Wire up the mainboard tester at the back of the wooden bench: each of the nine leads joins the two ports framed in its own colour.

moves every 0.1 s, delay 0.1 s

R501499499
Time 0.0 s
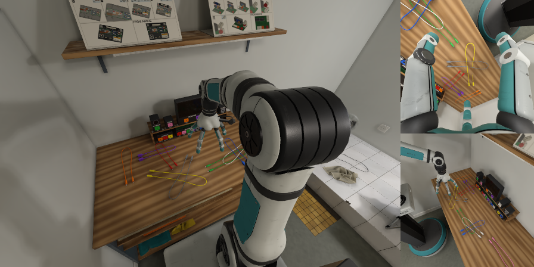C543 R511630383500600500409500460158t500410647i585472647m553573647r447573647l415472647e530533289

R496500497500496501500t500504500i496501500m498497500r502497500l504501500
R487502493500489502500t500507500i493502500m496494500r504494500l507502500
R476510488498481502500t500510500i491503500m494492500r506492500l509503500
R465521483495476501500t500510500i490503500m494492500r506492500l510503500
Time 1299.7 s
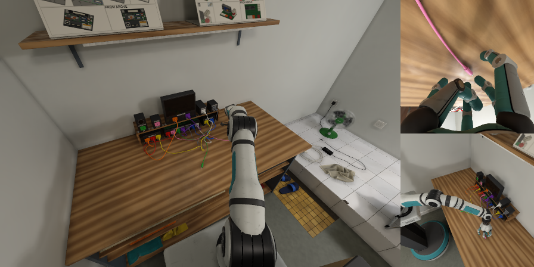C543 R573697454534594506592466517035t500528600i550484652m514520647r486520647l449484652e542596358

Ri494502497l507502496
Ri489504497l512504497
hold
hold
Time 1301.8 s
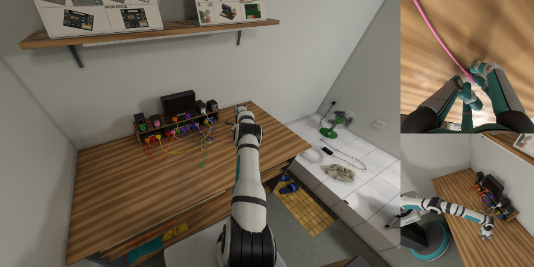C543 R574703454510599501599490511035t500528600i521493647m514520647r486520647l479493646e550605359

hold
R500499498t500499500
Rt500500499
hold
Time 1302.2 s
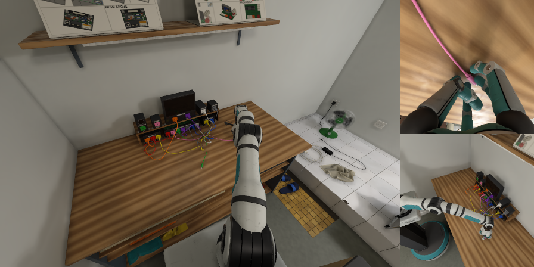C543 R574703454510599501599490511035t500528601i521493647m514520647r486520647l479493646e550606359

hold
Ri495502500m497496500r503496500l505502500
Rt500500501
Rm497496500
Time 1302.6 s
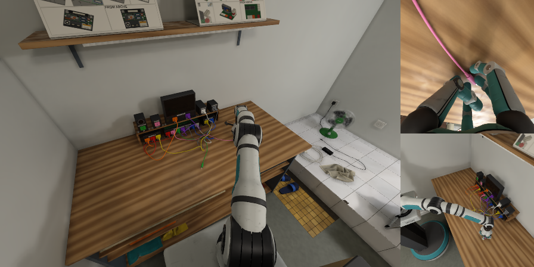C543 R574703454510599501599490511035t500528600i521493647m514519647r486519647l480493646e550606359

Ri495501500m497496500r503496500l505501500
Rm497496500r503496500
Rt500500499i497501500m497495499r503496500
Rm496495499r503496500
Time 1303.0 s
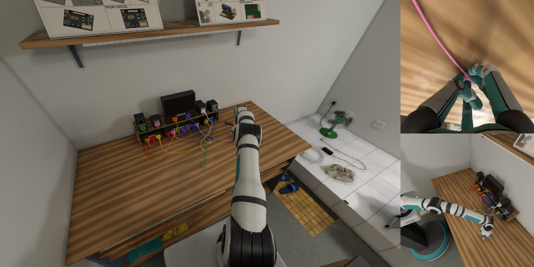C543 R574703454510599501599490511028t500528601i516495647m511515648r489515647l485495647e550606359

Rt500500498m495495498r504497500
Rm494495498r505497499
Rm493496497r508497498
Rt500500501m492497496r509497496
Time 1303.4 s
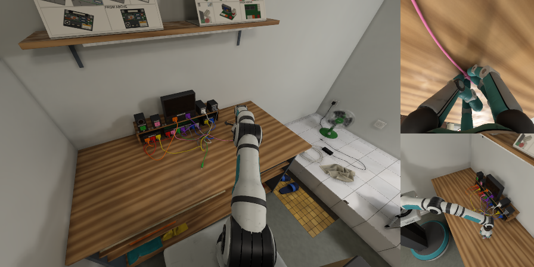C543 R574703454510599501599490511023t500528599i513496647m510511648r490511648l487495647e550605359

Rm493501497r510499496
hold
hold
hold
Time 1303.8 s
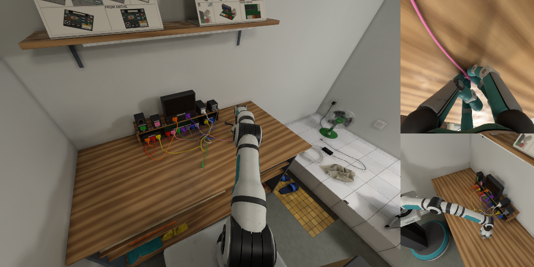C543 R574703454510599501599490511022t500528600i513496647m510511647r490511647l487495647e550606359

R500498499
R500497499
R500495499
R500494499
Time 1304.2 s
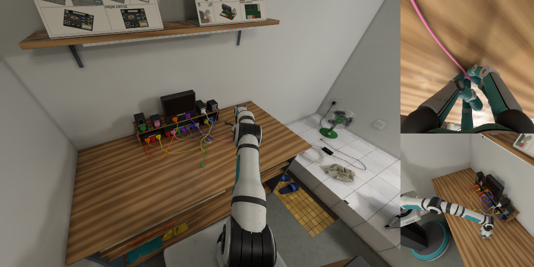C543 R574703454510599501599490511023t500528600i513496647m511512647r491511647l487495647e550605359

R500494499
R500494499
R500493499
R499492499
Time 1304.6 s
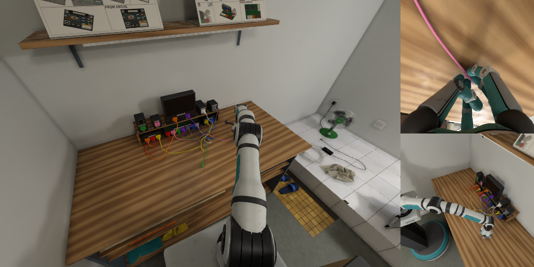C543 R574701454510599501599490511023t500528600i513496647m511512647r491511647l487495647e550604359

R499493498
hold
R500498499
hold
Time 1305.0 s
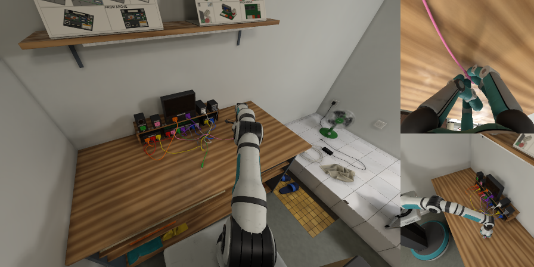C543 R574699454510599501599490511023t500528600i513496647m511512647r491511647l487495647e550603358

R500498499
R499498498
R498496496500497500500
R496493494500494500500
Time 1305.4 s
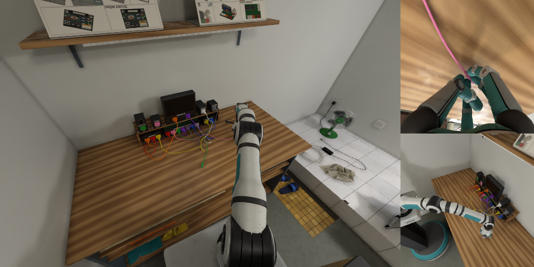C543 R574699454510599501599490511023t500528600i513496647m511512647r491511647l487495647e550602358

R494491492500492500500
R493492490500491500500
R491492489500490500500
R490491488500489500500
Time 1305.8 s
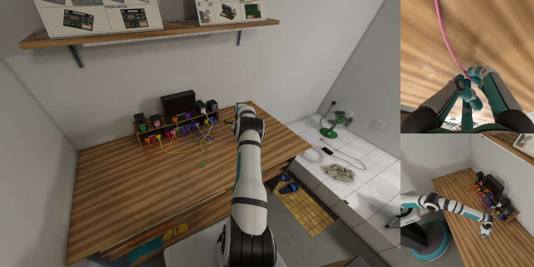C543 R572697452510599502597490520023t500528600i513496647m511512647r491511647l487495647e549595357

R488491486500488500500
R486491485500487500500
R484491483500487500500
R482491482500486500500
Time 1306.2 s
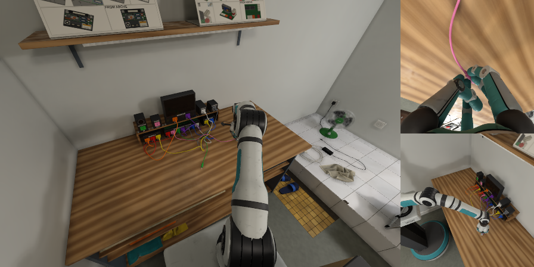C543 R567693446510599504592490539023t500528600i513496647m511512647r491511647l487495647e546585353

R480492481500486500500
R478492480500485500500
R477493479500485500500
R475494478500485500500
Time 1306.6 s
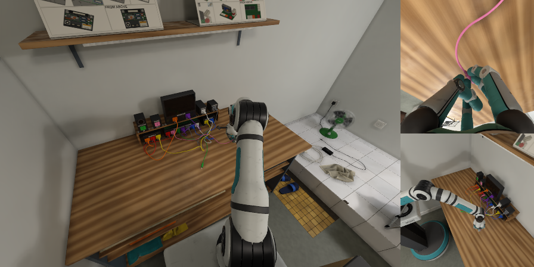C543 R559690439509599506583489555023t500528600i513496647m511512647r491511647l487495647e543574348

R473495478499484500500
R472495478499484501500
R471496478500484501500
R470497478500483500500
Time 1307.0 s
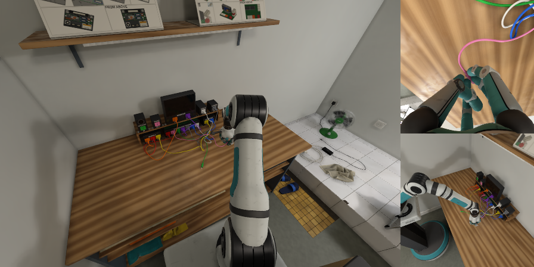C543 R548688430507599508568489573023t500528600i513496647m511512647r491511647l487495647e538565342

R469498479500483500500
R468498480500484500500
R468499481500484500500
R469500482499483501500
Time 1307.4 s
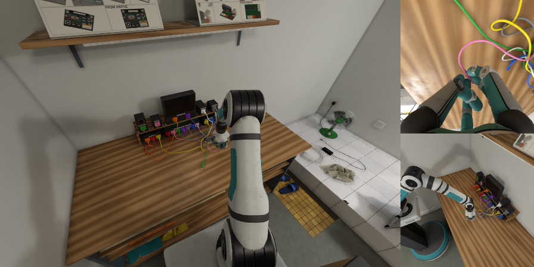C543 R533687421505599510545489589023t500528600i513496647m511512647r491511647l487495647e532559337

R469501484499483501500
R470502486500484500500
R471502489500484500500
R472503490500484501500
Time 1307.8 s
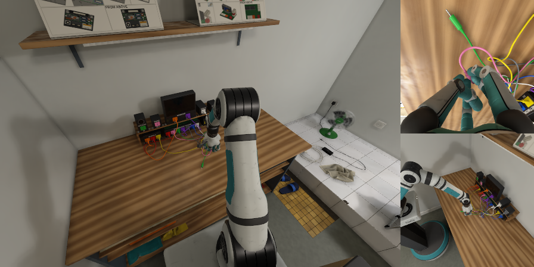C543 R520688414502599510522489597023t500528600i513496647m511512647r491511647l487495647e527556334

R473504492500485501500
R474505494500485500500
R476506497500485500500
R478506500500486501500
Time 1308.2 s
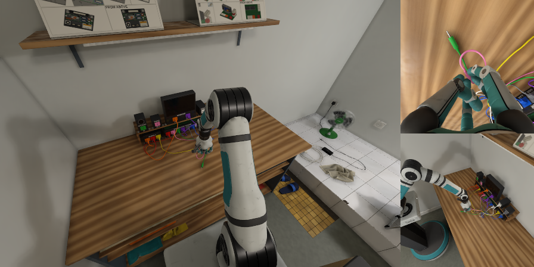C543 R508690411500599510498490599023t500528600i513496647m511512647r491511647l487495647e522556333

R480505502500487501500
R481505503500487500500
R483506504500488500500
R485506506500489500500
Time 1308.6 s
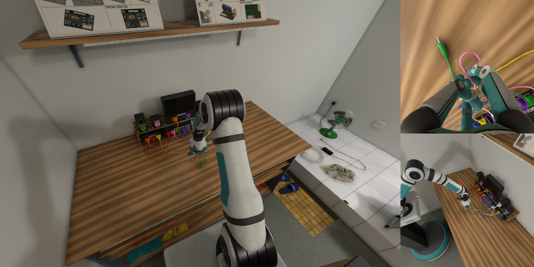C543 R498693411498599510478490597023t500528600i513496647m511512647r491511647l487495647e518559335

R487506507500490501500
R489505508500490501500
R491505508501491500500
R493504508501492500500
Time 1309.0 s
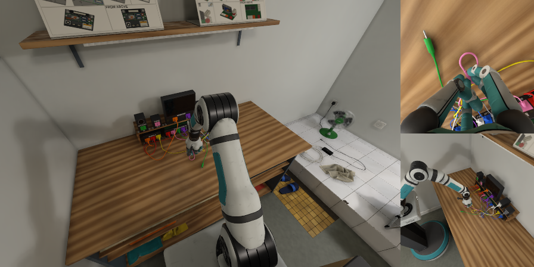C542 R487692419496600509463490592023t500528600i513496647m511512647r491511647l487495647e511559343

R496502504
hold
hold
hold
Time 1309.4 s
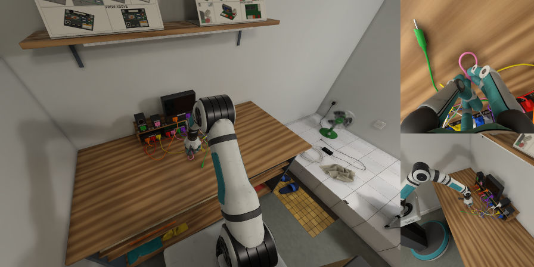C542 R485694422495599509457490590023t500528600i513496647m511512647r491511647l487495647e509561344

R501499500
R501500500500499500500
R501501500498494499500
R500503501497489498500
R499504502496486497500
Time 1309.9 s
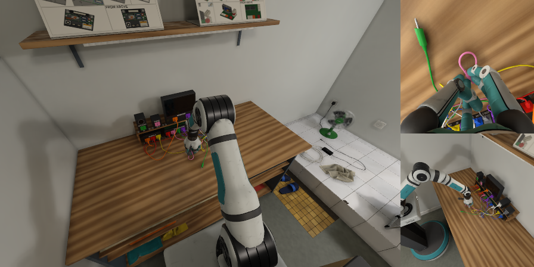C542 R485694422496600508453491588023t500528600i513496647m511512647r491511647l487495647e509562345

R498505502496486497500
R496503503496487497500
R496502504497489498500
R496500504498493499500
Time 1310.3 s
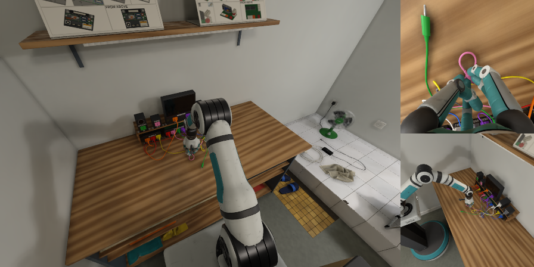C542 R484696423498600502438497579023t500528600i513496647m511512647r491511647l487495647e508567348

R497499503
R498499502
R499499501
hold
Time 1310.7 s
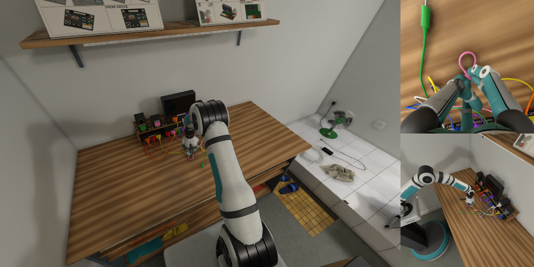C542 R482696424500600500432500573023t500528600i513496647m511512647r491511647l487495647e507569349

hold
hold
hold
hold
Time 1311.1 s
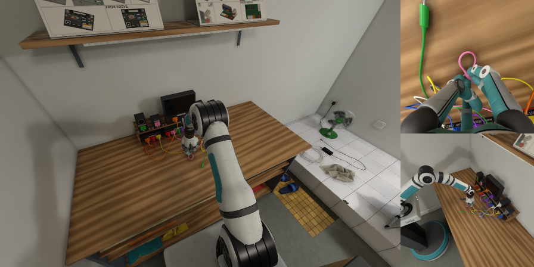C542 R482696425500600500432500573023t500528600i513496647m511512647r491511647l487495647e506569349

R502500500
hold
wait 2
R500499497
R499499495500499500500
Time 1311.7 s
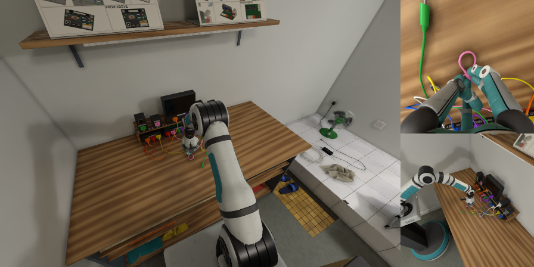C542 R482697425500600500432500573023t500528600i513496647m511512647r491511647l487495647e507569350

R499499494501498500500
R499499493
R499499493
R499498495
